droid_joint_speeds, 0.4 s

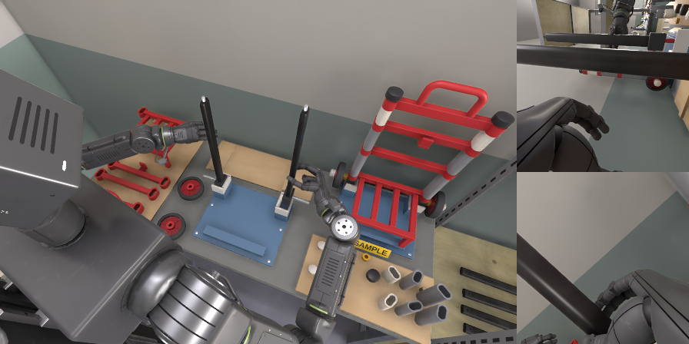R joints 5 37 0 105 113 -53 22, 483 -180 259, -12 99 -3, 99 12 -1, 26, tips 13 19 105, 20 56 105, 5 57 105, -9 36 47, -18 35 43. L joints 5 51 -25 123 55 -14 -48, 499 143 203, 82 -22 -54, -14 82 -55, 45, tips 12 -10 104, 19 -67 105, 5 -68 105, -8 -34 56, -18 -33 50. Torso joints 693. Base. Camera 71 -330 890, 47 31 -83, 54 -84 0

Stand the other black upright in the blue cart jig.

[0.00, -0.01, 0.00, -0.02, 0.01, 0.00, -0.01, 0.87, 0.000, 0.000, 0.000, 0.000, 0.000, 0.000, 0.000, 0.000, 0.000, 0.000, 0.000, 0.000, 0.000, 0.000, 0.000, -0.30, -0.40, 0.56, 0.01, -0.15, -0.39, 0.42, 0.45, 0.000, 0.000, 0.000, 0.000, 0.000, 0.000, 0.000, 0.000, 0.000, 0.000, 0.000, 0.000, 0.000, 0.000, 0.000, 0.000, 0.000, 0.000, 0.000]
